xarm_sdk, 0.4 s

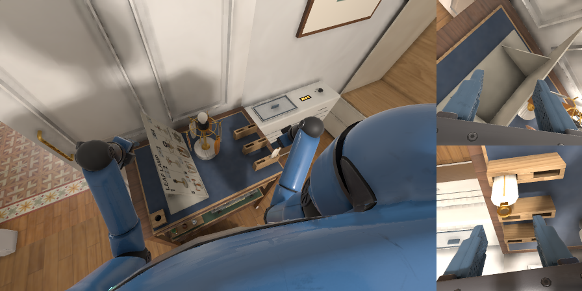R 394 -466 1083, 38 -2 -93, -8 99 -6, 60. L 524 135 1200, 54 -10 -84, 55 -71 44, 64. Base. Camera 94 -28 1757, 50 -22 -84, -40 -92 0
right.set_servo_cartesian([394.1, -466.2, 1082.9, -176.6, 21.8, -173.9])
right.set_gripper_position(543)
left.set_servo_cartesian([523.7, 135.4, 1199.7, 152.5, -19.3, 47.5])
left.set_gripper_position(580)
base.move(0.0, 0.0, 0.0)

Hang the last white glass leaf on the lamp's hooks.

right.set_servo_cartesian([384.9, -473.5, 1079.8, -179.8, 21.9, -178.5])
left.set_servo_cartesian([524.2, 135.8, 1199.5, 152.5, -19.3, 47.5])
base.move(0.0, 0.2, 0.0)
